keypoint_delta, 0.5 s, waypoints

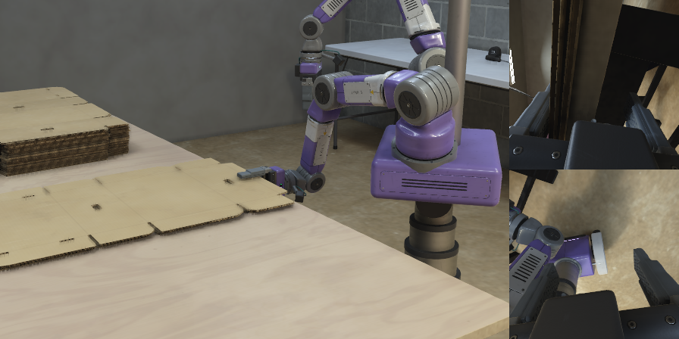R 162 466 2158, 0 100 0, 26 0 97, 94. L -40 661 1915, -86 0 -50, 0 100 0, 80. Camera 637, 0 30 95, 100 1 0

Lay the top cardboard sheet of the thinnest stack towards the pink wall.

R500500500 L500502500
